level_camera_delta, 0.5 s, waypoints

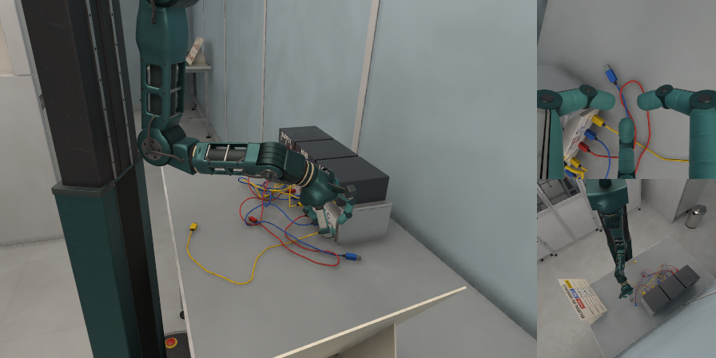R 174 478 752, 41 91 3, -88 40 -26, 28, tips 0 -23 136, 19 11 137, -19 11 136. Base. Camera 596, 1 42 91, 100 -3 0

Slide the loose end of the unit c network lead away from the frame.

R538565539515513476500t500500500i500500500m500500500 B500500500
